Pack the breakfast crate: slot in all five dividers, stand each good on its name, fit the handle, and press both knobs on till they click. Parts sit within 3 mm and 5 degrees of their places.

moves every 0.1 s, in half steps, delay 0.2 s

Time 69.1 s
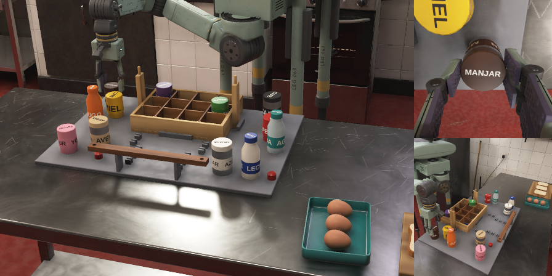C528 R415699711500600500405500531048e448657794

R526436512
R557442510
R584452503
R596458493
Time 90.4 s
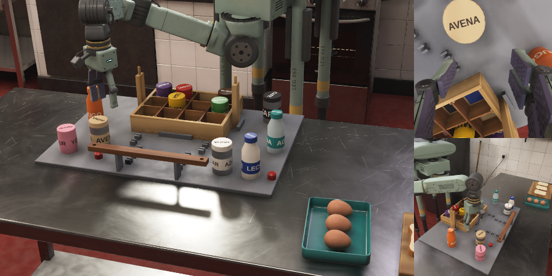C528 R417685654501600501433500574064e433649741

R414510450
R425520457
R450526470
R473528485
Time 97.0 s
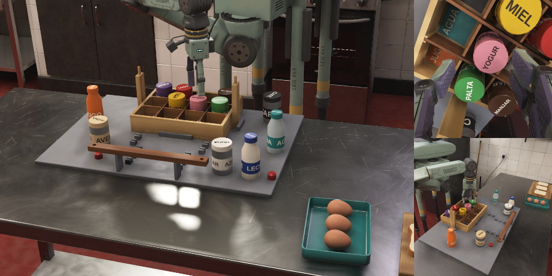C528 R483685674500600500478500598066e438641752

R523494392500484500500
R523498392500484500500
R521500391498482500500
R521500389498482500500
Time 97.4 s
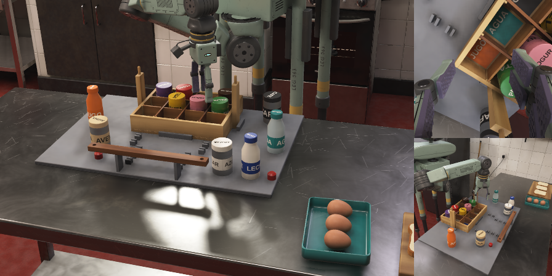C528 R488682652500600501468499595066e439640729

R521498393498482500500
R523498392496484501500
R523502390496484501500
R520510397498486500500
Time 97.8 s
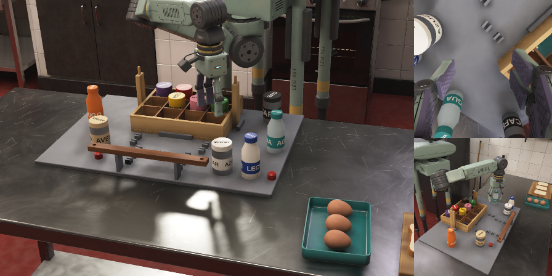C528 R493681629500600501455499590066e446639707

R516520410498490500500
R510526441496494501500
R505528469
R500518488498498500500
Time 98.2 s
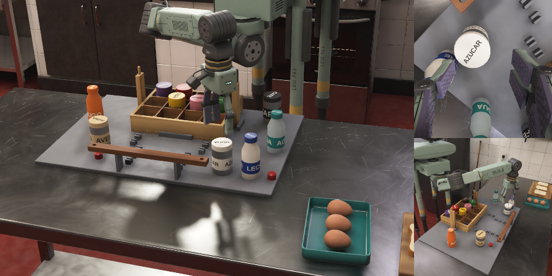C528 R497684608501600501448499585066e457642688

hold
hold
hold
R500520500
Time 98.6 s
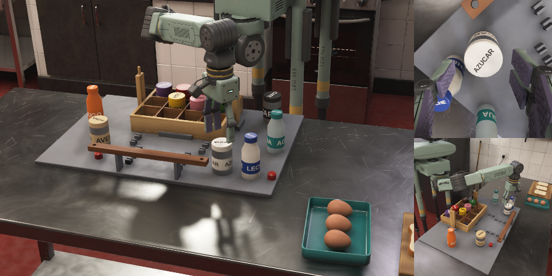C528 R498687606500600500447500585066e458644685

R500540500500500500478
R500536500
R500518500
R500506500
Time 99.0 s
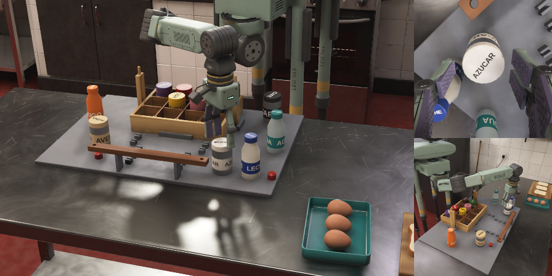C528 R498692606500600500447500585064e457646685

hold
hold
hold
hold
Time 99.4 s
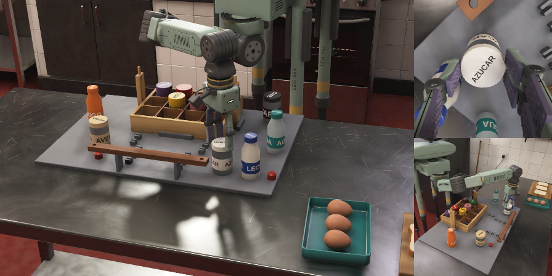C528 R498694606500600500447500585051e456647685

R500478500500500500490
R498454502
R499438516e504476511
R497436537500502502500e493474528
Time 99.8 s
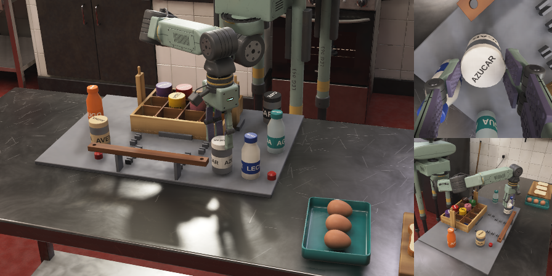C528 R498691606501600500447500585050e457646685

R492448568500504502500
R491462595500504500500
R489470608500506498500
R490472612502506500500
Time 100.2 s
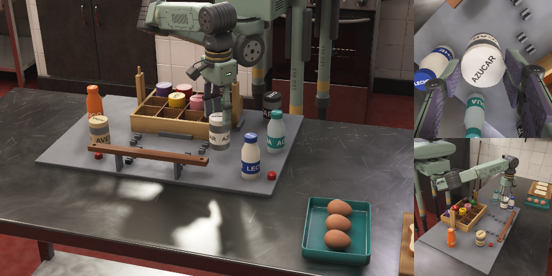C528 R496679617499600500448500586050e455640691

R490474612502506500500
R490476612502508500500
R488476612504508499500e471498588
R488476612504508499500e475504586
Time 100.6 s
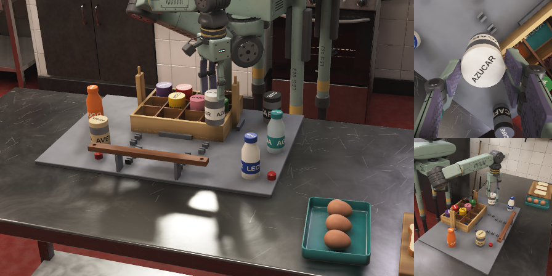C528 R494673640500600498452501588050e446636711

R489482610502506498500
R489488610502506500500
R488492612504508499500
R488494612504506499500
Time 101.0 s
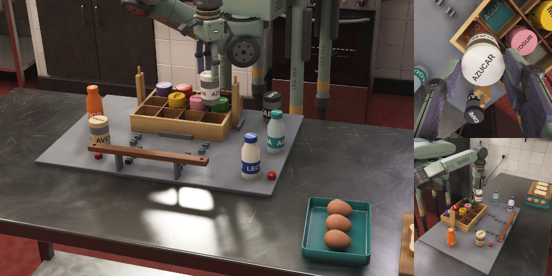C528 R491669664500600498457501590050e440636731

R488500606502506500500
R490510593e491540577
R495534562502502498500
R497560531
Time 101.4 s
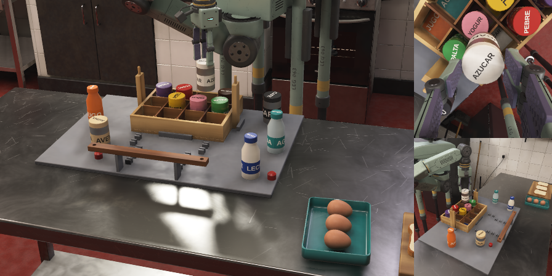C528 R488668687499600499462501592050e438641752

R498580511e503516542
R498586502e505512538
R500568502
R500544500500500500500
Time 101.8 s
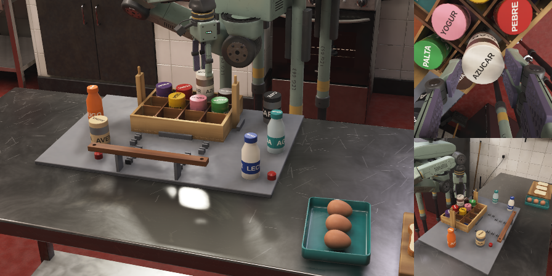C528 R487682694500600500462500593050e436648762

R500524498
R500514500500500500510
R500516500500500500508
hold
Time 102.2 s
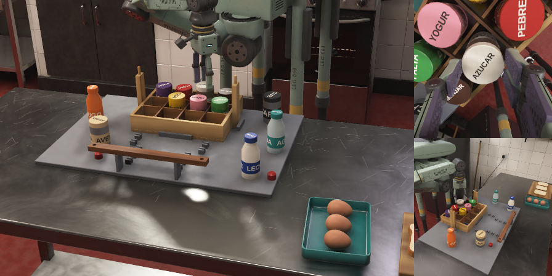C528 R488690694500600500462500593050e436651765

hold
hold
hold
hold
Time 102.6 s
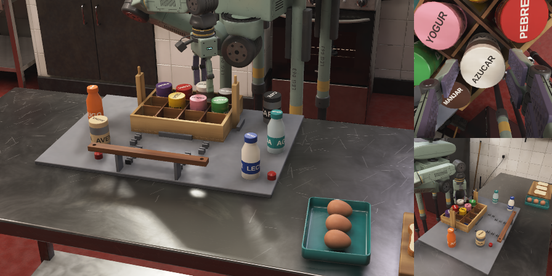C528 R488692694500600500462500593058e436652765

R502480500500500500507
R508462497500498500500
R528454489500492500500
R551456481500484500500
R566454474500474500500
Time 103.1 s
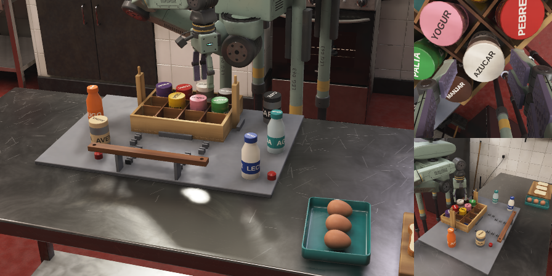C528 R488688694500600500462500592065e436649764

R574456472500468500500
R572476473500468500500e511462415
R566496474500468500500e503488404
R568510473502466498500e501506390
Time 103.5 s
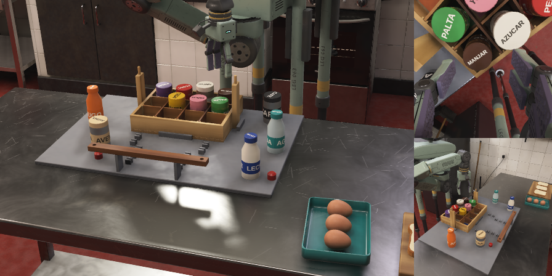C528 R502678689500600500446500584065e439638750

R570518473500466498500e505514381
R574520472500466498500e515514377
R574520472500466500500e525518378
R574522472500470500500e535520380
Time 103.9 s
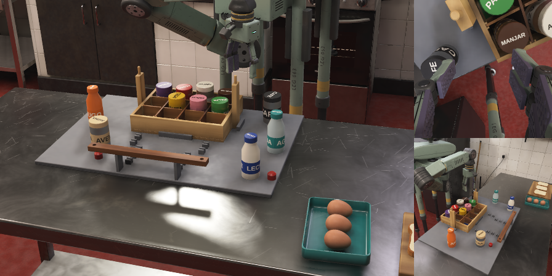C528 R517679683500600500427500568065e440637726

R566524474500476498500e537508410
R547526481498484498500e527500448
R525526491498492498500
R508516497
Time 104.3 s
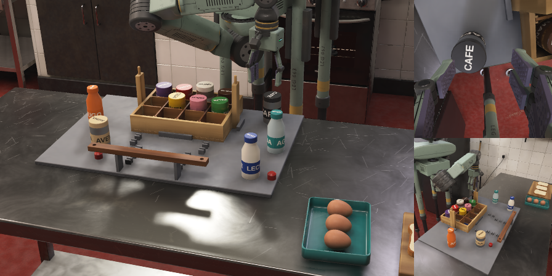C528 R533684677499600501413499550065e448640702

hold
hold
hold
R498528500e494536477
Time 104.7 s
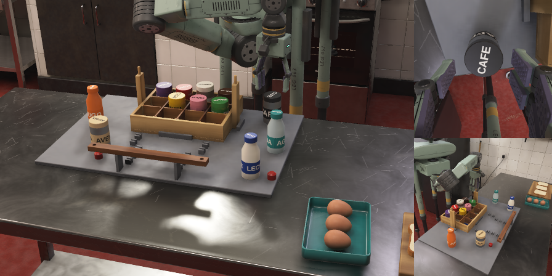C528 R536687676500600500412500547065e450640699

R500554500500500500478e492554465
R500546500
R500520500
R500506502
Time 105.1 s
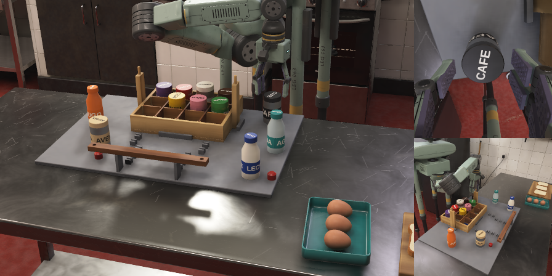C528 R536693676500600500412500547063e449646695

hold
hold
R500480500
R498458500500500500490
